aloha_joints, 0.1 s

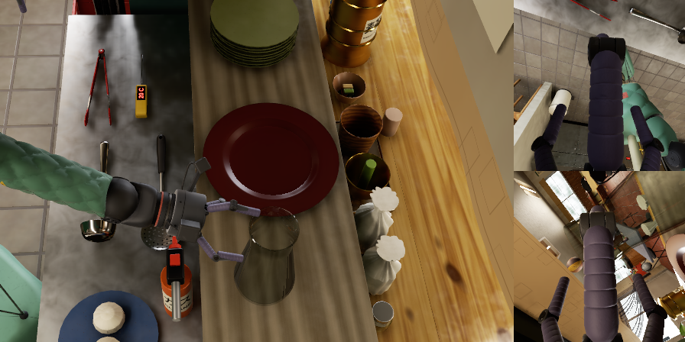R joints 54 0 29 86 1 -27 77, 438 -793 215, 58 -78 -24, -14 19 -97, 102. L joints -35 41 2 63 -16 87 38, 542 -86 259, 0 0 -100, 0 -100 0, 102. Torso joints 266. Camera -11 -1088 1235, 45 30 -84, 64 -77 7
[-0.611, 0.711, 0.028, 1.093, -0.285, 1.517, 0.656, 1.00, 0.944, -0.008, 0.504, 1.509, 0.020, -0.478, 1.348, 1.00, 0.266]

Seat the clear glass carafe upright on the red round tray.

[-0.610, 0.709, 0.028, 1.094, -0.285, 1.517, 0.656, 1.00, 0.957, 0.102, 0.478, 1.399, -0.006, -0.456, 1.372, 1.00, 0.266]
